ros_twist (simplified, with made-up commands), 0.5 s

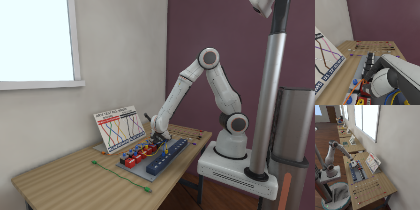R 550 41 82, 58 -6 -81, -14 -99 -2, 1, tips 18 50 177, 24 80 179, 10 64 89, -14 61 79, -31 59 72. Base. Camera -4 864 533, 52 -83 -19, -84 -54 2

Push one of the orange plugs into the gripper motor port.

twist: {linear: {x: 0.000, y: 0.000, z: -0.021}, angular: {x: 0.00, y: 0.00, z: 0.00}}
gripper: {position: 0.000}
thumb: {thumb_x: 0.001, thumb_y: 0.002, thumb_z: -0.001}
index: {index_x: 0.001, index_y: -0.002, index_z: -0.002}
middle: {middle_x: 0.000, middle_y: 0.000, middle_z: 0.000}
ring: {ring_x: 0.000, ring_y: 0.000, ring_z: 0.000}
little: {little_x: 0.000, little_y: 0.000, little_z: 0.000}
cmd_vel: {linear: {x: 0.000, y: 0.000}, angular: {z: 0.000}}
